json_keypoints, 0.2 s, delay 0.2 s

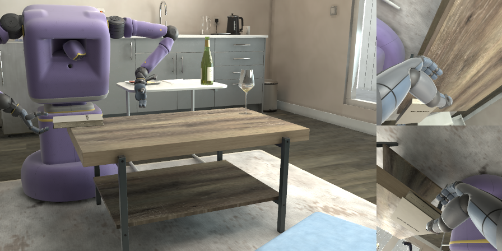R 431 -145 497, 8 100 -1, -1 -1 -100, 55, tips 17 5 106, 26 75 107, 7 75 107. L 382 335 570, 94 -33 -10, 10 1 99, 54, tips 17 -5 106, 26 -75 107, 7 -75 107. Camera 2320 -198 874, -90 37 -22, 38 93 0
{"right": {"points": [421.1, -264.9, 499.1, 431.3, -144.8, 534.8, 430.5, -145.8, 460.1], "thumb": [16.9, 5.1, 106.0], "index": [26.3, 75.3, 106.6], "middle": [7.2, 75.3, 106.6]}, "left": {"points": [268.9, 374.2, 581.7, 385.6, 335.3, 607.0, 377.9, 334.5, 533.6], "thumb": [16.8, -5.3, 105.8], "index": [26.3, -74.7, 106.7], "middle": [7.2, -74.7, 106.7]}}

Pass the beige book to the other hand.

{"right": {"points": [429.6, -233.1, 497.1, 440.0, -113.1, 525.6, 439.7, -114.0, 465.2], "thumb": [16.9, 12.3, 106.0], "index": [26.3, 67.1, 106.6], "middle": [7.2, 67.1, 106.6]}, "left": {"points": [229.0, 308.3, 570.1, 345.4, 277.8, 605.7, 344.4, 276.4, 532.2], "thumb": [16.9, -5.3, 105.4], "index": [26.3, -75.4, 106.7], "middle": [7.2, -75.4, 106.7]}}
